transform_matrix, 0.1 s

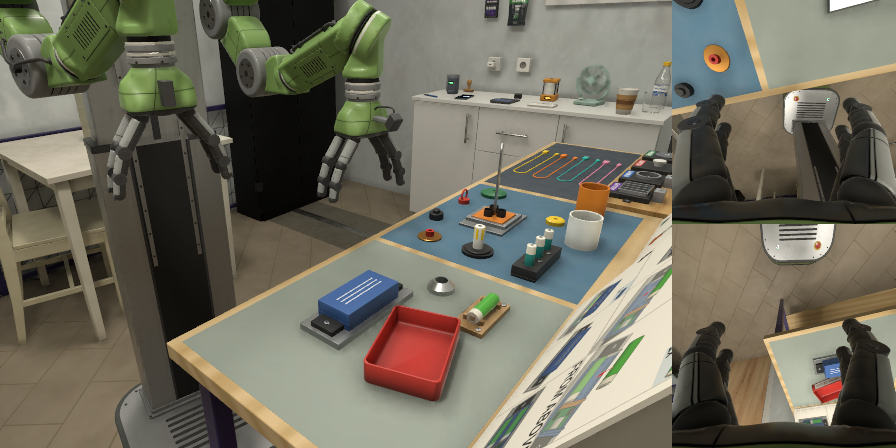R 379 -92 192, 0 0 -100, 0 100 0, 126, tips 18 -74 147, 18 74 147, -18 74 147, -18 -74 147. L 399 231 120, 0 0 -100, 0 -100 0, 126, tips 18 74 147, 18 -74 147, -18 -74 147, -18 74 147. Base. Camera 1031 -253 386, -76 51 -40, 57 82 -2
right matrix: -1.000 0.000 -0.003 0.379 0.000 1.000 -0.001 -0.092 0.003 -0.001 -1.000 0.192; gripper: 0.126; thumb: 0.018 -0.074 0.147; index: 0.018 0.074 0.147; middle: -0.018 0.074 0.147; ring: -0.018 -0.074 0.147
left matrix: 1.000 0.000 -0.003 0.399 0.000 -1.000 -0.001 0.231 -0.003 0.001 -1.000 0.120; gripper: 0.126; thumb: 0.018 0.074 0.147; index: 0.018 -0.074 0.147; middle: -0.018 -0.074 0.147; ring: -0.018 0.074 0.147
base: 0.000 0.000 0.000

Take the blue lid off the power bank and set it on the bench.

right matrix: -1.000 0.000 -0.003 0.379 0.000 1.000 -0.001 -0.093 0.003 -0.001 -1.000 0.191
left matrix: 1.000 0.000 -0.003 0.399 0.000 -1.000 0.000 0.230 -0.003 0.000 -1.000 0.120
base: 0.040 0.008 -0.039
